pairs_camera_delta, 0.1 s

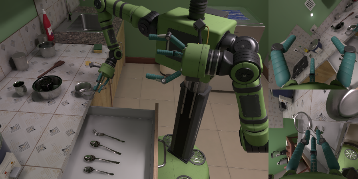R -207 -2 1142, -43 87 -23, -53 -5 84, 21. L 45 -93 558, -93 -17 33, 37 -31 87, 102. Camera 924, 0 -78 -62

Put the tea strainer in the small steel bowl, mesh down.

R: position x=-36 y=-47 z=+16 rotation rx=+3.5 ry=-6.1 rz=-4.8 grip=-21 | L: position x=+0 y=+0 z=+0
